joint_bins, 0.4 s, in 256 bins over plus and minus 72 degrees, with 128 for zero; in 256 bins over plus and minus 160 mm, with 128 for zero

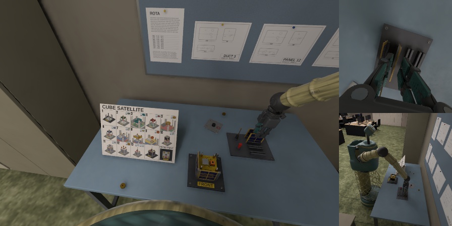R joints 126 23 12 96 140 38 104, 779 -314 104, 0 0 -100, -99 -16 0, 22. Torso joints 714. Base. Camera 130 24 748, 70 22 -68, 30 -95 0

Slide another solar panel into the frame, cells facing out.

128 128 128 128 128 128 127 0 128 128 128 128
